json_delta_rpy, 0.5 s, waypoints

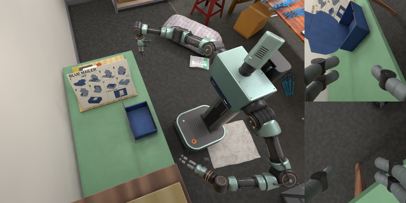R 372 -669 857, -16 13 -98, 63 78 0, 57, tips 0 -38 145, 12 36 147, -12 36 147. L 471 264 930, 43 -81 -41, -48 18 -86, 46, tips 0 32 145, 12 -31 146, -12 -31 147. Base. Camera 723 311 2038, -18 -39 -90, -93 38 2

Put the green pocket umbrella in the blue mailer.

{"right": {"position": {"x": -0.7, "y": -2.1, "z": -1.8}, "rotation": {"roll": 0.1, "pitch": 0.0, "yaw": 0.0}, "thumb": {"thumb_x": 0.0, "thumb_y": 0.3, "thumb_z": 0.0}, "index": {"index_x": 0.0, "index_y": 0.3, "index_z": 0.0}, "middle": {"middle_x": 0.0, "middle_y": 0.5, "middle_z": 0.0}}, "left": {"position": {"x": -0.9, "y": -2.6, "z": 1.1}, "rotation": {"roll": 0.2, "pitch": -0.1, "yaw": 0.0}, "thumb": {"thumb_x": 0.0, "thumb_y": -0.7, "thumb_z": 0.2}, "index": {"index_x": 0.0, "index_y": -0.1, "index_z": 0.0}, "middle": {"middle_x": 0.0, "middle_y": -0.3, "middle_z": 0.0}}, "base": {"forward": -37.1, "left": -112.1, "turn_left": 11.2}}
